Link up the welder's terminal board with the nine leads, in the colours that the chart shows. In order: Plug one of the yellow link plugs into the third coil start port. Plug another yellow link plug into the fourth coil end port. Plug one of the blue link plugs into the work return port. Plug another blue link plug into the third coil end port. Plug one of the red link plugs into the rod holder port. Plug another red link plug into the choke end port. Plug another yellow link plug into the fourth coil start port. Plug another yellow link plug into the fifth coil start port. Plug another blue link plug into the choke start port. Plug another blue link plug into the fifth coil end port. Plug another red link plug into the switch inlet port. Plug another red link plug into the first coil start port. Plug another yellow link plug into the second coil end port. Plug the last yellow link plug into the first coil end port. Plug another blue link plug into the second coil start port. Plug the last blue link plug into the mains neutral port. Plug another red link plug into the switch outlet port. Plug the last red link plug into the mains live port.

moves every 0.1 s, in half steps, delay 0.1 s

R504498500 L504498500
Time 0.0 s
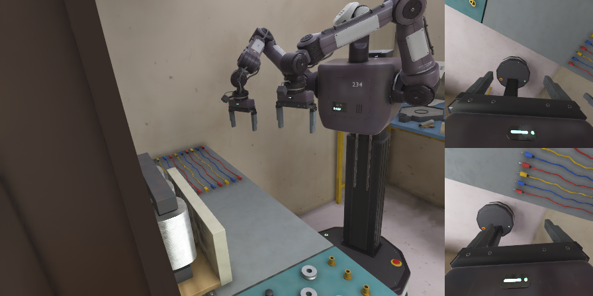C523 R508611560500600500428500569110e543525626 L550593488500600500428500569110e634507494

R504496500 L504496500
R502488500e498490496 L504490500e496492500
R502478500e498480496 L502480500e494482500
R504470500e496470498 L502470500e494472498
R504464502e496464498 L504464500e494466498
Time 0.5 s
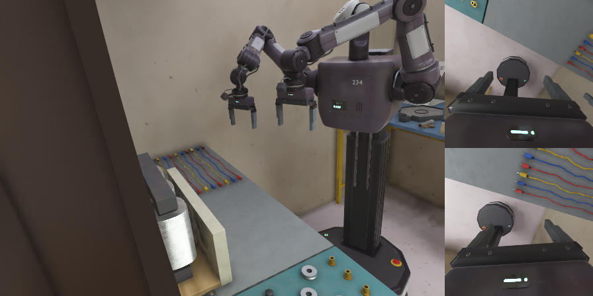C523 R508608559500600500428500569110e543523625 L550589488500600500428500569110e634505494

R504456502e498458496 L504456500e496460500
R504448500e500454496 L504450500e498458502
R504446500e502454496 L504448500e498458502
R502454500e498458496 L504454500e496460500
R502456500e498458496 L504456502e496462500
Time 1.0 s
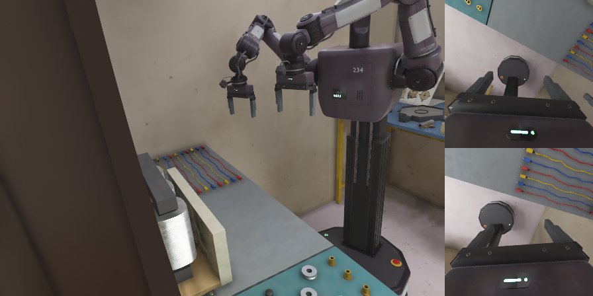C523 R509595560500600500428500569110e543511626 L550576488500600500428500569110e635494495

R504460500e498460496 L502460502e494462500
R504460500e498460496 L502460500e494462500
R504458500e498460496 L504458500e496462500
R504458500e498460496 L504458500e496462500
R504460502e496460498 L504460500e496462500
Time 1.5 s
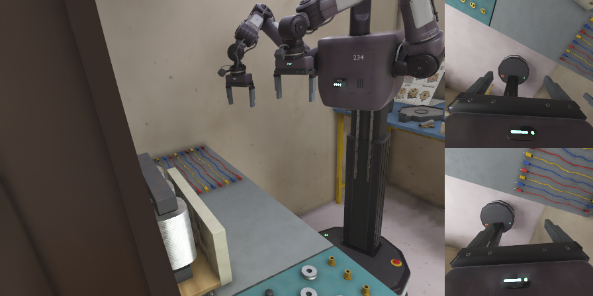C523 R508584559500600500428500569110e543500625 L550565488500600500428500569110e635482495

R504458502e496460498 L504460500e494462500
R502456500e498458496 L504458500e496462500
R502458500e498458496 L504460500e496462500
R504460500e498460496 L504458500e496462500
R504462500e496462496 L504460500e494464498
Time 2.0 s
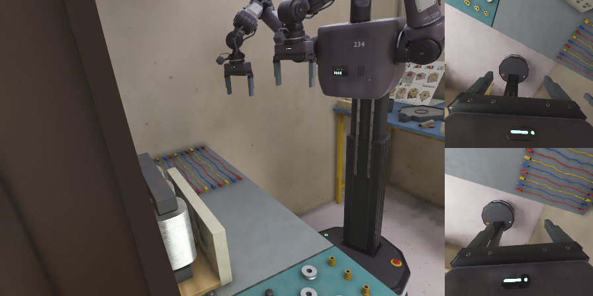C523 R508572560500600500428500569110e543489626 L550554488500600500428500569110e635471495

R504460500e496460496 L504460500e494464498
R504460500e496460496 L504462500e494462500
R504458500e498460496 L504460500e496462500
R504460500e498460496 L504460502e494464500
R504458502e498460496 L504458502e496464500
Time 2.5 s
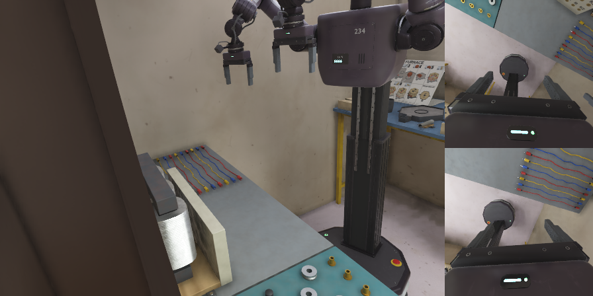C523 R508561559500600500428500569110e543478626 L550543488500600500428500569110e635460495

R504458502e498460496 L504460500e494462500
R504458500e496460496 L504460500e494462500
R504462500e494462496 L504462500e494462498
R504470500e492462496 L504470500e492464496
R504480500e494472496 L504480500e492472496
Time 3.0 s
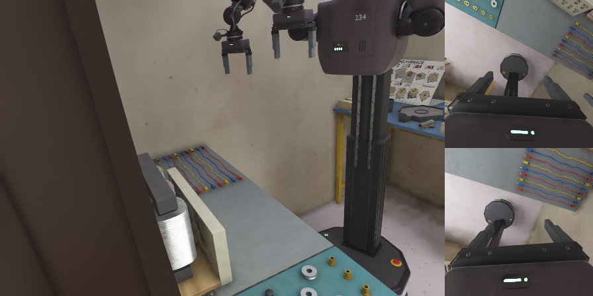C523 R508551560500600500428500569110e543467626 L550532488500600500428500569110e635449495

R504488500e496486496 L504488500e494488498
L504494500
hold
hold
hold
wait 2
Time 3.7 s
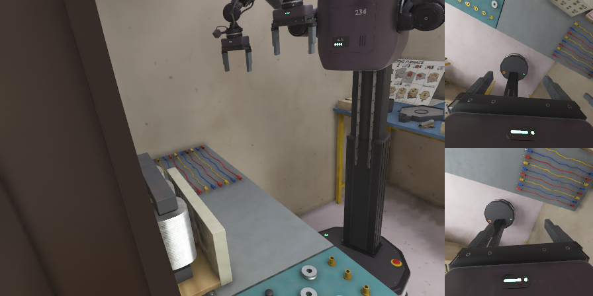C523 R508549559500600500428500569110e543463626 L550530488500600500428500569110e634445494

L502504500502498502500
L500510498504492504500
L500518496506486504500
L498526496510482506500e495510472
L496534496514476508500e497512464
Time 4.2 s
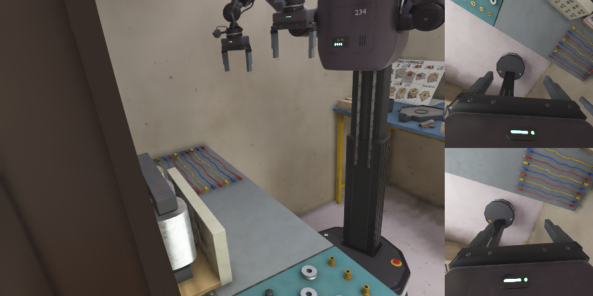C523 R508549560500600500428500569110e543463626 L549534488498600504423496563110e634446491

L494542498516470509500e496518452
L492548500520464509500e496524442
L492552504526458509500e498530436
L492556506530452509500e502534432
L494560510534446507500e504542428
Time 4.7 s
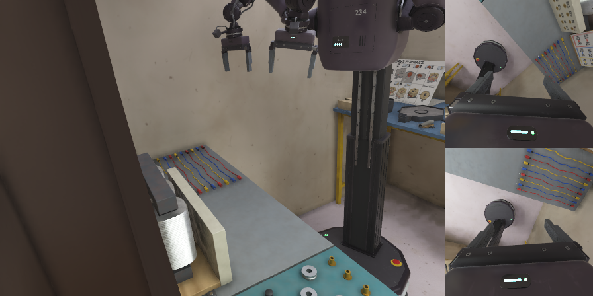C523 R508549559500600500428500569110e543463626 L546547488485597521407479531110e634451477

L497560516540438505500e508550424
L497558518546434503500e512558422
R504498502 L499554518550430500500e516564423
L501552520556424496500e520570427
L505546518562420492500e526576431
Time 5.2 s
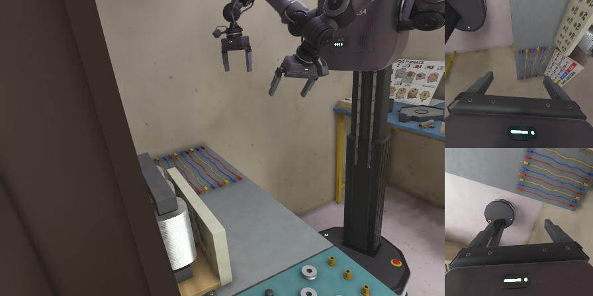C523 R508549559500600500428500569110e543463626 L544564492462582543410480460110e638465456

L508542514566418488500e532580435
L510536510570418486500e536582443
L514534504573416482500e540584451
L520532493573418480500e547582458
L526530485575420480500e547580468
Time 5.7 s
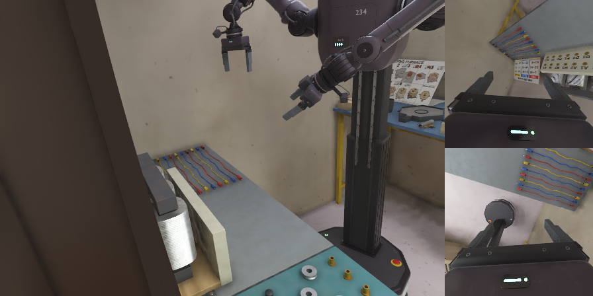C523 R508549559500600500428500569110e543463626 L546575495434558548469537412110e647487439

L531532481575420480500e553578474
L535532475573422480500e551570482
L539530471571424480500e550562490
L545532469567428482500e554558494
L547532468562434484500e550550496
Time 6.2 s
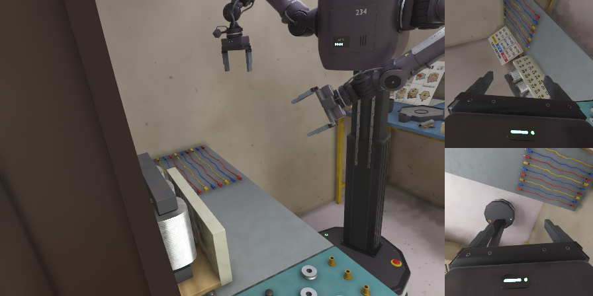C523 R509549559500600500428500569110e543463626 L555584488415546525535586462110e662507433

L549530470556440486500e542540501
L549528474552444488500
L547526476544450489500
L541522479536456491500
L536518485528464493500
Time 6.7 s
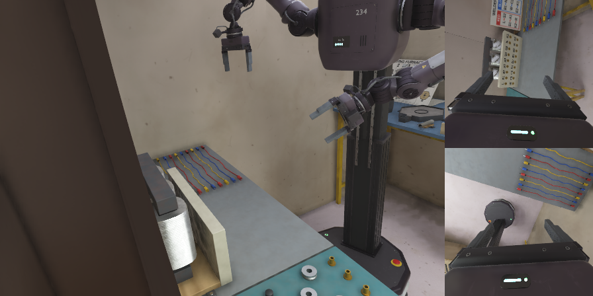C523 R509549559500600500428500569110e543463626 L568593480414550501548582530110e676518434

L530516489522474495500
L522510493514482498500
L512504498506492498500
L506502500502498498500
hold
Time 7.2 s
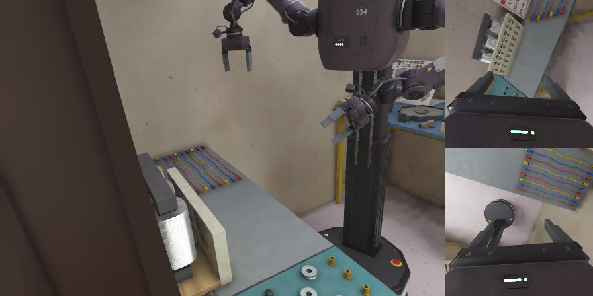C523 R509549559500600500428500569110e543463626 L573596478416554493543574551110e681521435

hold
L502498502
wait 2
L504498502
hold
L504498502
hold
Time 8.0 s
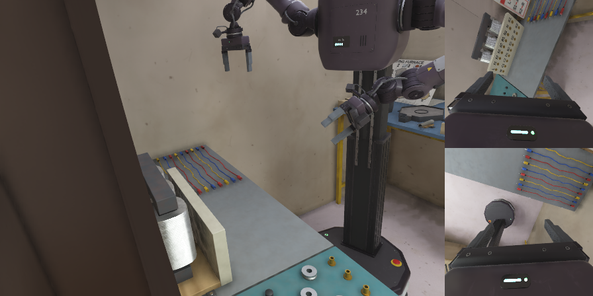C523 R509549559500600500428500569110e543463626 L574596478416554492544574551110e681521435

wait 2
L502502500502498500500
L500506498506492500500
L496512496510486498500
L494516494516480497500
L492522492520472497500e484528501
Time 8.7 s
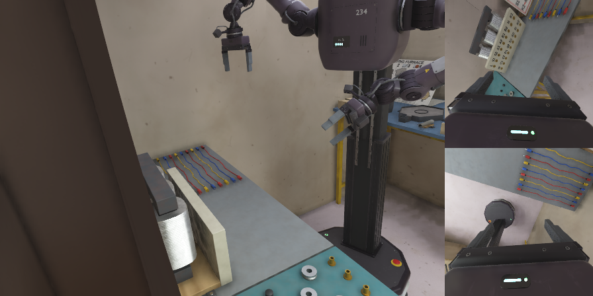C523 R509549559500600500428500569110e543463626 L573598477418556489540570559110e680522435

L492526490524464497500e484542505
L492530488530458499500e484548509
L494532488532452499500e482552511
L496534488536444501500e480558515
L500536488538438503500e485562520
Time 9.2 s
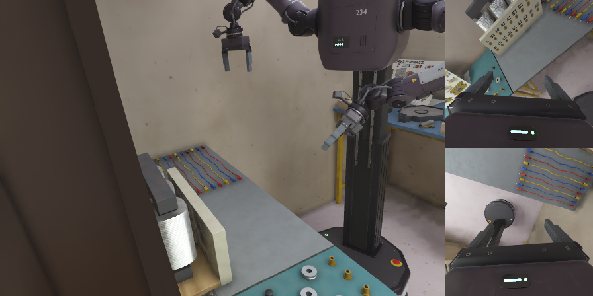C523 R509549559500600500428500569110e543463626 L570606474426562474511549586110e675534437

L506538488538434503500e489566526
L512540486538428505500e491568532
L520542487536426505500e495568536
L530542489534424505500e501566542
L538542489530424505500e505562546
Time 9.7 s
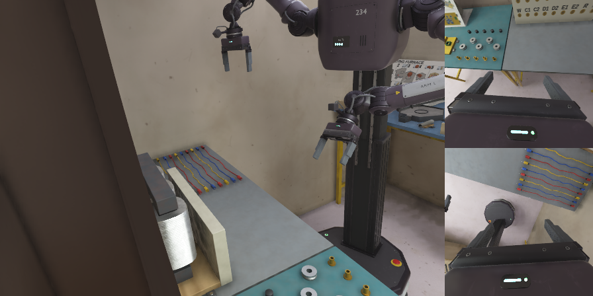C523 R508549560500600500428500569110e543463626 L572618470448573455449516584110e672552444

L546542493528424503500e510558548
L550540496524428501500e511552546
L552536498518434499500e511544544
L552534500514442500500e511538542
L546528503510452500500e511530536
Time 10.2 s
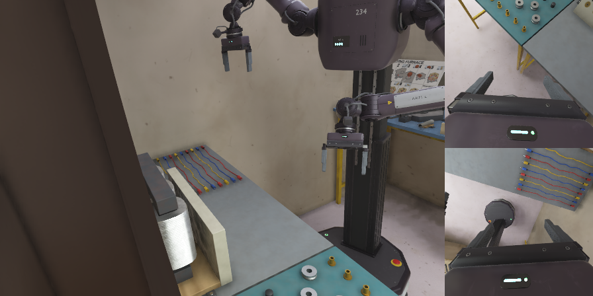C523 R508549560500600500428500569110e542463626 L585629468481584448406500534110e675566457

L540520505508462498500e509524530
L530514503506472498500e505516524
L518508501502484498500e502510514
L508502502500494500500e500504506
Le498502502
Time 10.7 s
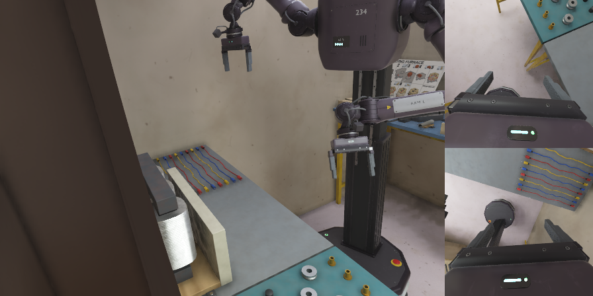C523 R508549560500600500428500569110e543463626 L592633469497586450400500506110e677572464

hold
hold
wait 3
L502500498
hold
hold
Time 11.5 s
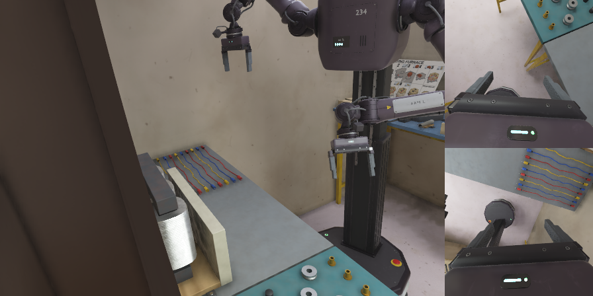C523 R508549560500600500428500569110e543463626 L592633469497586450400500506110e677572464

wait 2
R502502498498498500500
R500506494496496502500
R496512490494494502500
R494518486492492502500e480520505
R491522480490488504500e474530509
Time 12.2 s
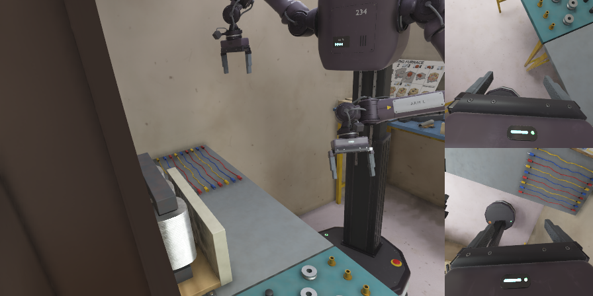C523 R507551558499600497425502566110e541465626 L592633469497586450400500506110e677572464

R489526474486486506500e474536511
R489532468484486507500e472542511
R489534462482484507500e470548513
R489538456480484509500e468558513
R488540452478484511500e468566515 L504498500
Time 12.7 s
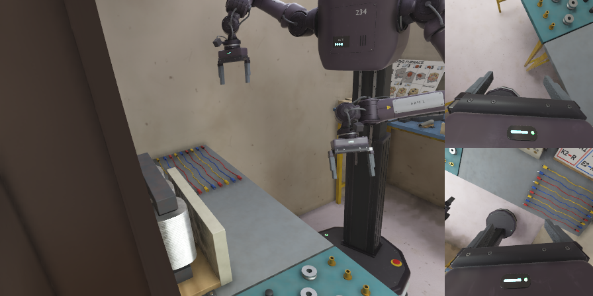C523 R503560549496598482416507554110e534475630 L592633469497586450400500506110e677572464

R490540448476486513500e470572515
R492540444474488513500e472582513
R496540438472488515500e476588509
R496538436473492517500e482588509
R500536438474496515500e486596504 Le496502502
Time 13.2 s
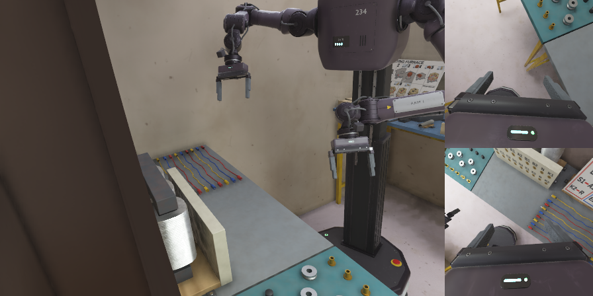C523 R500572533488590458409507542110e527497633 L592633469497586450400500506110e677572463

R502532438474498515500e492604500 Le498502502
R502530440475502517500e500604496
R506528444477506517500e508606492
R508526448480510515500e514608488
R511524454484512513500e519606481
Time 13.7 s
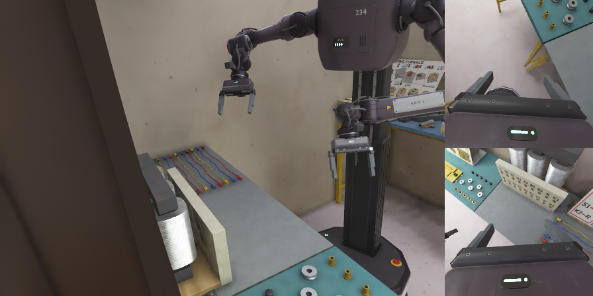C523 R500581516475575439409504542110e525524633 L592633469497586450400500506110e677572463

R513524458486516510500e527604477
R515524466490518508500e535602475
R515526478494522504500e541594473
R516530487498526500500e545586469
R516534497502528496500e549580466
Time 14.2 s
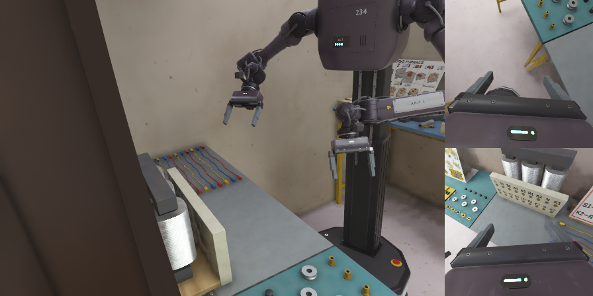C523 R503589507459568439418502557110e534552627 L592633469497587450400500506110e677572463

R518538505506530492500e551574464
R522540511508530490500e551564462
R526538513510528488500e551556462
R528534515512526488500e549550462
R530530515512524490500e547542464
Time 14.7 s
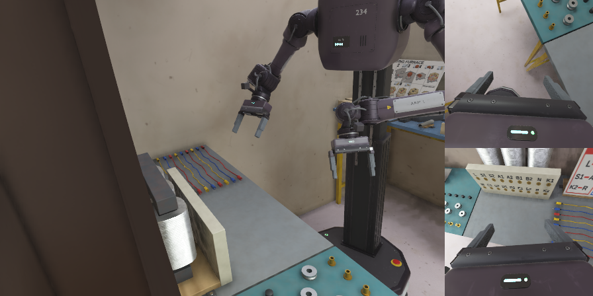C523 R508600509451576456437504577110e548571618 L592633469497586450400500506110e677572463

R532528513512520490500e545536467
R530524513510516490500
R528518511508514490500
R526514509508512492500
R522510509508510494500
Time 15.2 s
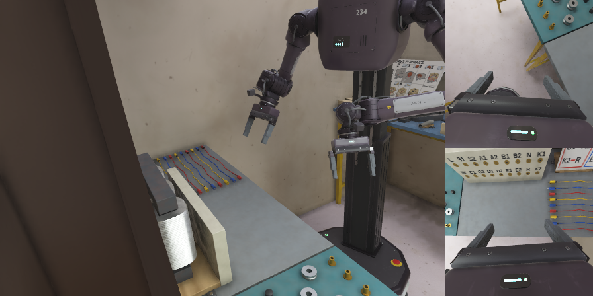C523 R516607512453584472451502587110e560580611 L593633469497587450400500506110e677572463

R518508507506508496500
R512504504504504496500
R506500504
R504500502
hold
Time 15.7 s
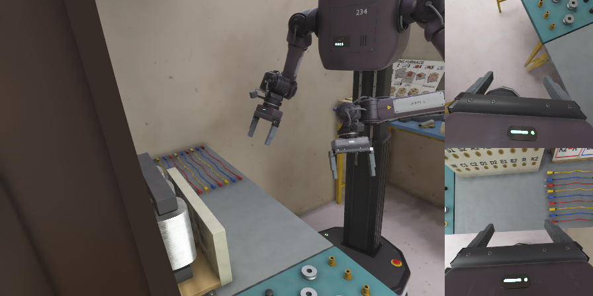C523 R519609513455587478455500589110e565583607 L593633469497587450400500506110e677572463

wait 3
R502498502
hold
R504498504
hold
R502498502
hold
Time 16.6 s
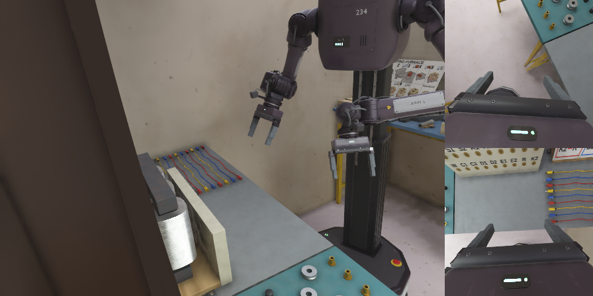C523 R519608513455587478455500589110e565582608 L593633469497587450400500506110e677572463

B501499499
B505496494
B512491486
B520485477
B527479469
B533474462
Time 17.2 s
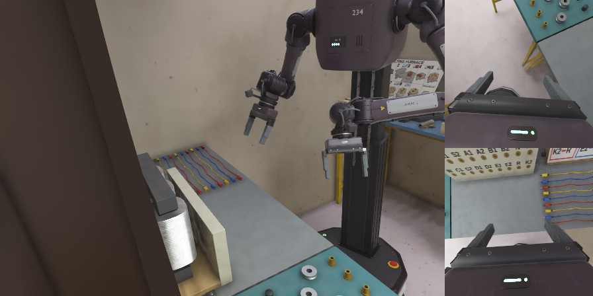C523 R513608517454586480459500591110e561582609 L584633469494587450401499510110e667572461

B537470456
B541467451
B545463446
B548460442
B550459440
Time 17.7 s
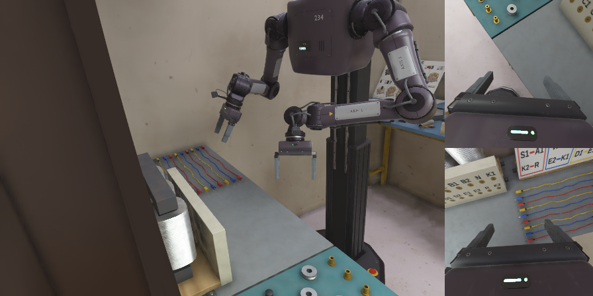C523 R479608537451587488476500597110e543582619 L540633477486587452404500528110e621572454

B551458439
B551458439
B550459440
B548461443
L506498502500500500500 B545462446
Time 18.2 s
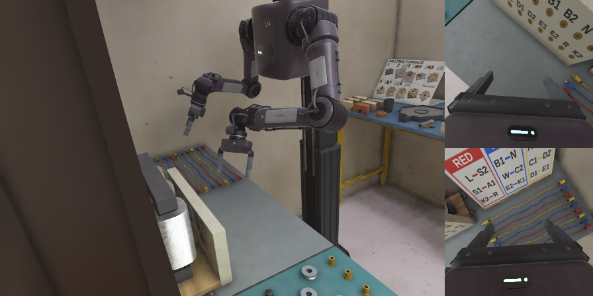C523 R441609572450587500499500600110e524582637 L487634500475587457413500549110e561572458

B541466450
B537470456
B532475462
B526480469
B520485477
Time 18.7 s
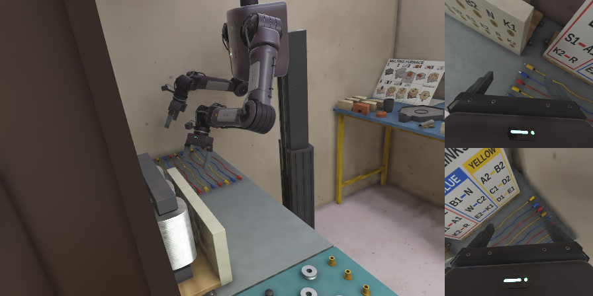C523 R418609606451587508517500598110e511582654 L450633527468587462423500564110e515572472

B513490486
B506496494
hold
hold
hold
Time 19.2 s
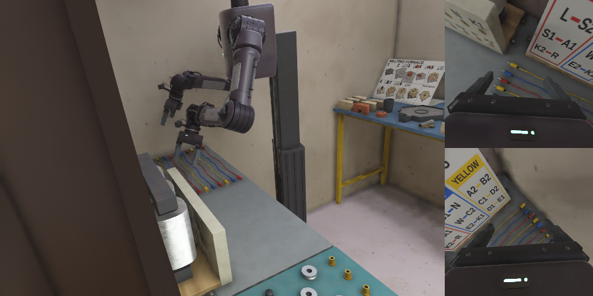C523 R413608616451587511522500597110e508582659 L441633535466587463427500568110e503571476

hold
hold
hold
hold
hold
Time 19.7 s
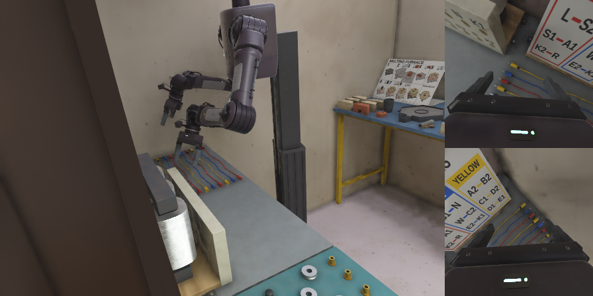C523 R413609615451587511522500597110e508582659 L441634534466587463427500568110e503572477

hold
R496504502500506500460 L500502496500492500460
R486510504500514500460 L498504494500484500460
R476516509500520500460 L496508492500476500460
R470522511500524500500 L492510488500468500500
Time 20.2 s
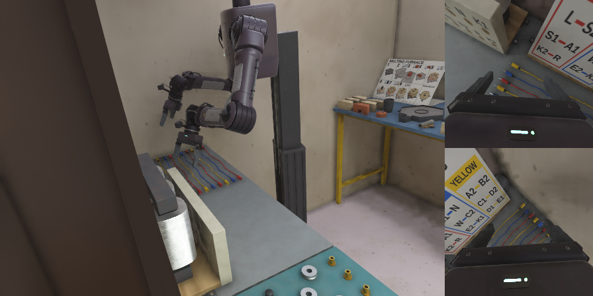C523 R412610616452587514527500596110e505582660 L441634533468587461423500564110e503573478

R470524511500526500460 L492510488500466500460
R470526511500528500460 L494510488500466500460
R472530513500530502460 L496512486500464500460
R472534511500530502460 L496514488500464500460
R472538511500528500460 L496516490500464502473
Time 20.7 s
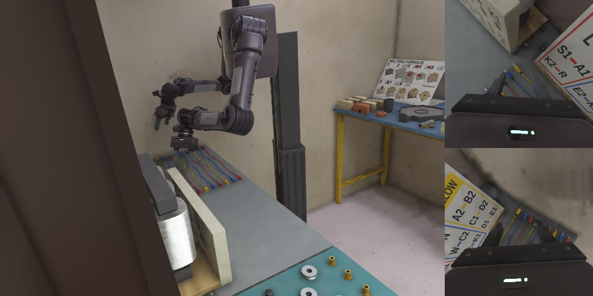C523 R403617619457587526552500586070e493579662 L438637530483587453406500535050e502577485

R472542511500528500465 L494518488500464502500
R474548509498528500500 L494522488500466500500
R474554509498528502500 L496524490500466500500
R476562509500528502500 L496526490500464500500
R478568509500528500500 L496530492500464500500
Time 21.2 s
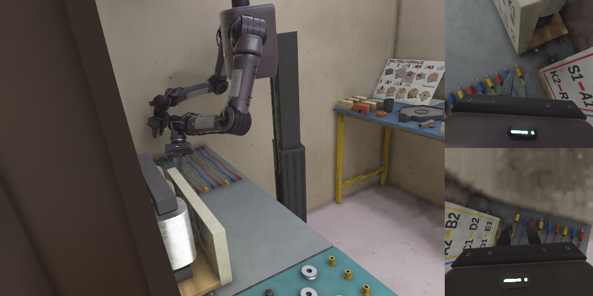C523 R394631622466587537574500568030e482577659 L436643527500587450400500501023e500580494

R480574507500526500500 L496536492500464500500
R482574505500522500500 L496538492500466502500
R488568504500520500500 L498538494500470502500
R494558502500516502500 L500536496500474500500
R498542502500510502500 L500528498500482500500
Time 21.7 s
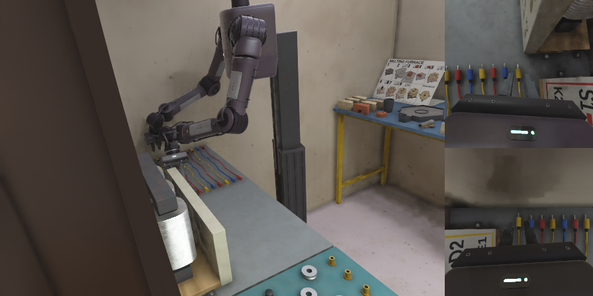C523 R388651624477587544588499548022e472576649 L435654525516587453405500468023e498582504

R498526502 L500518498500488502500
R500514500498502500500 L502510498500492502500
R502506498
L502500500
hold
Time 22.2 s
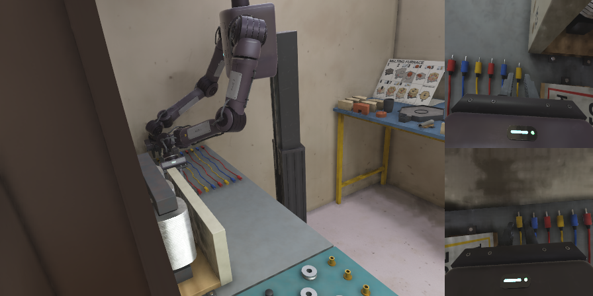C523 R387659625479587545590500543022e470576645 L434659525521587455410500457023e497583509

hold
hold
R500508506500502500500 L504510494
R500520510 L506522488
R498528508 L506530488
R498530508 L506530492
